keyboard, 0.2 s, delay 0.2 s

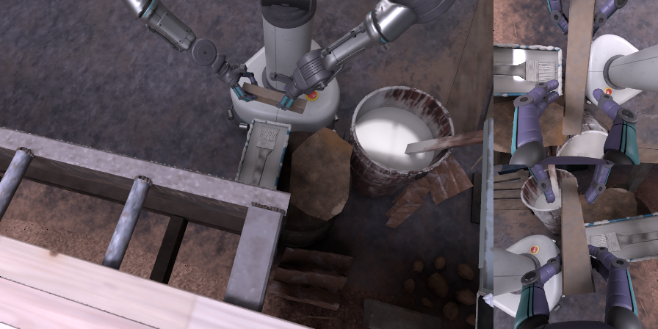R -53 750 492, 68 70 -23, -33 0 -94, 19, tips 0 -15 95, 8 15 96, -8 16 96. L 23 737 467, -36 91 22, 31 -11 95, 38, tips 0 25 96, 8 -24 97, -8 -24 97. Camera 1320, -9 93 36, 100 10 0

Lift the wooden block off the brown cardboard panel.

R> x15
